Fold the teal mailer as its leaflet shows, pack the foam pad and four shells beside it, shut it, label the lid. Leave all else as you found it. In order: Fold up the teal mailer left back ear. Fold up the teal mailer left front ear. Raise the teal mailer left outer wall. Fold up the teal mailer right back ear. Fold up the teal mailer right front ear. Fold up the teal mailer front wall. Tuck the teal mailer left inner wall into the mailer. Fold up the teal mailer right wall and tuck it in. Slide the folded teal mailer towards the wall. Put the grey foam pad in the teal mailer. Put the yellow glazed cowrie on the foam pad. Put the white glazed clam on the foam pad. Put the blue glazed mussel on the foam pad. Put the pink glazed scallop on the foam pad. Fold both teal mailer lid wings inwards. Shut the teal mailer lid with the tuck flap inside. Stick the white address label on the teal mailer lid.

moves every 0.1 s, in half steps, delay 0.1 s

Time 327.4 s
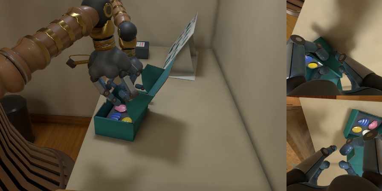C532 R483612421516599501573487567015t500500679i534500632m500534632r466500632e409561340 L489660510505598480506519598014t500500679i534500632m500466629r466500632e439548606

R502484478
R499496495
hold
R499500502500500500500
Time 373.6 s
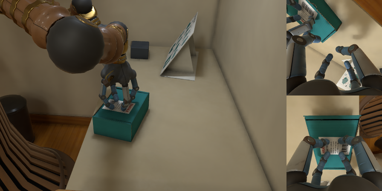C532 R480646471502600500453501588052t500465679i535495679m500537679r466500679e468548372 L476625520550585484419553525020t500520679i570500679m500480678r430500679e391604613

R459506513i506506502 L548486599505498515500e512458542
R472480508501500503500i505506502m503506503 L539488579504498512500e511464532
R487450499i504505501 L526492558503500507500
R493434477501498503500i497500499m499496498e494450475 L510496530502500504500
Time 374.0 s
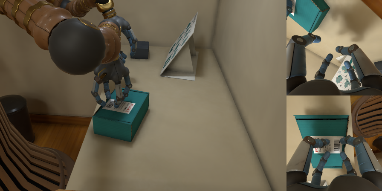C532 R474643473501600500453500588058t500465679i540501681m503543682r466500679e468549373 L486623540542590487414544526020t500520679i570500679m500480678r430500679e393596622

R489434456i495498498m497493497 L501498510
R484438430499500502500m497493497
R481442411i497499499
R480444402
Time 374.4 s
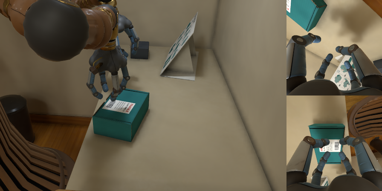C532 R471629461500600500453500588052t500465679i536500679m500537679r466500679e462537363 L487623542541591487413542526020t500520679i570500679m500480678r430500679e393594624

R480446406m500499500
R483456424
R487468448m500499500
R493484473
